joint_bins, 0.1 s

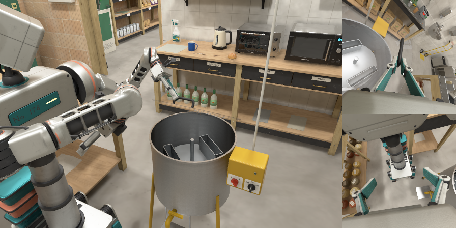R joints 107 4 -93 74 -83 133 -153, 374 20 1203, -64 0 -77, 0 100 0, 144. L joints -7 53 51 126 124 -109 -116, 451 498 1174, 72 -36 -59, 0 -85 53, 12. Torso joints 355. Camera 973 -504 1748, -41 75 -51, 89 46 -3

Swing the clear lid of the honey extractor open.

128 128 128 128 128 128 128 255 129 130 135 120 131 130 132 0 128
